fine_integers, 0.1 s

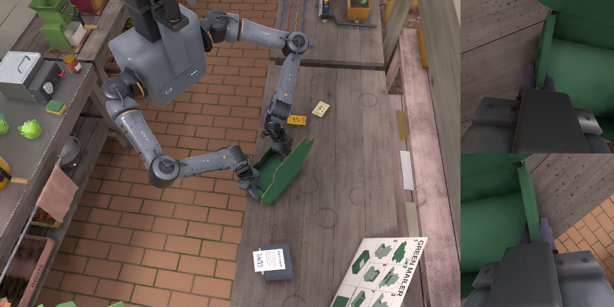R 521 -31 24, 44 3 -90, 9 -100 0, 14. L 500 203 30, 45 4 -89, 8 -100 0, 14. Base. Camera 995 -475 1408, -43 31 -85, 69 72 -9
52132,-3136,2414,-30411,-1324,-7136,1389,49992,20304,2982,-30328,-1289,-7328,1404,0,0,0

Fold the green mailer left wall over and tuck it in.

52046,-3104,2084,-30348,-1335,-7322,1130,49895,20323,2183,-30350,-1255,-7310,1085,4,1,0
